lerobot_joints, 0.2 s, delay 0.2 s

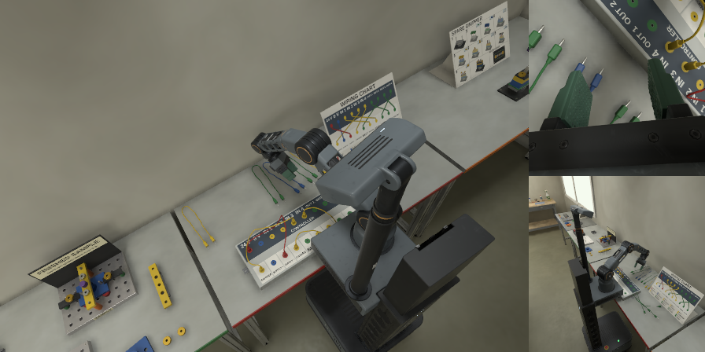R joints -15 56 74 -8 100 -45, 473 84 136, -69 -32 -65, -69 56 46, 60. Torso joints 581. Base. Camera -258 479 1287, 55 -20 -81, -51 -85 -13
{"j1.pos": -14.8, "j2.pos": 55.7, "j3.pos": 73.5, "j4.pos": -7.6, "j5.pos": 100.0, "j6.pos": -44.8, "grip.pos": 63, "t1.pos": 581.4, "forward.pos": 0.0, "left.pos": 0.0, "turn_left.pos": 0.0}

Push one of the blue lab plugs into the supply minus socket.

{"j1.pos": -11.9, "j2.pos": 61.2, "j3.pos": 68.5, "j4.pos": -7.5, "j5.pos": 105.6, "j6.pos": -22.6, "grip.pos": 63, "t1.pos": 581.4, "forward.pos": 0.0, "left.pos": 0.0, "turn_left.pos": 0.0}
